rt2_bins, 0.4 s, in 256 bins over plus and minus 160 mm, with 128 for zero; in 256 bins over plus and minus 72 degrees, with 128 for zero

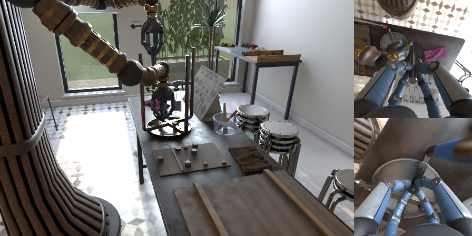R 607 215 65, 0 0 -100, 100 -4 0, 23, tips 0 -21 179, 21 -2 179, 2 22 178, -21 2 178. L 571 314 424, 0 0 -100, -82 57 0, 14, tips 0 16 179, 17 0 179, 0 -17 180, -17 0 179. Base. Camera 301 -1199 685, 24 88 -40, 96 -26 1

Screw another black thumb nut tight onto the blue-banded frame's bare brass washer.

0 128 128 128 128 129 139 221 128 110 138 154 123 144 132 153 143 105 133 141 128 128 128 128 128 128 255 128 125 126 123 128 125 128 133 125 133 128 124 128 128 128
